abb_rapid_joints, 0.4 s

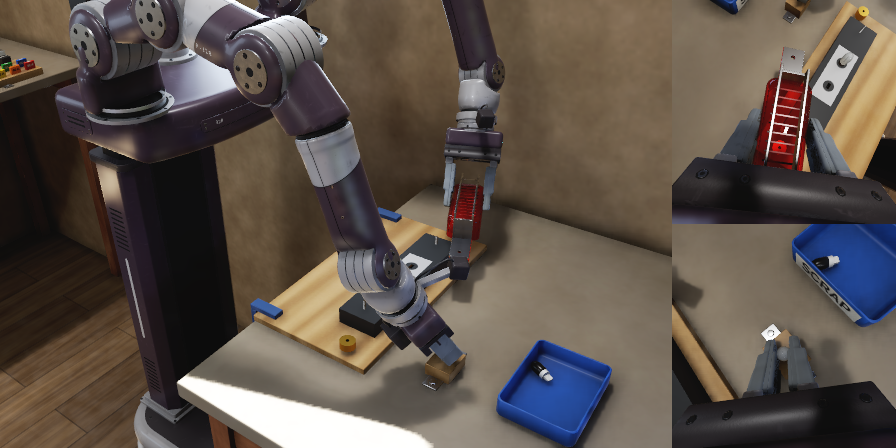R joints 1 68 23 66 83 30 42, 561 -86 39, 27 49 -83, 87 -50 -1, 15. L joints 17 28 61 72 68 36 34, 447 180 122, 21 -51 -84, -92 -40 1, 55. Torso joints 763. Base. Camera 903 -773 723, -52 67 -53, 80 60 -3
T_ROB_R: MoveAbsJ [0.7,68.5,23.3,66.3,82.9,29.5,42.1], vmax, fine, tool0;
T_ROB_R: g_MoveTo 14.8;
T_ROB_L: MoveAbsJ [17.1,27.9,60.8,72.4,67.7,36.2,34.3], vmax, fine, tool0;
T_ROB_L: g_MoveTo 55.2;
Set_torso [762.7];
Set_base [0.0,0.0,0.0];

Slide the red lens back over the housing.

T_ROB_R: MoveAbsJ [0.6,61.6,23.7,71.9,81.5,29.6,43.9], vmax, fine, tool0;
T_ROB_R: g_MoveTo 9.5;
T_ROB_L: MoveAbsJ [17.2,27.8,60.8,72.5,67.7,36.2,34.3], vmax, fine, tool0;
T_ROB_L: g_MoveTo 43.9;
Set_base [0.1,0.2,0.0];
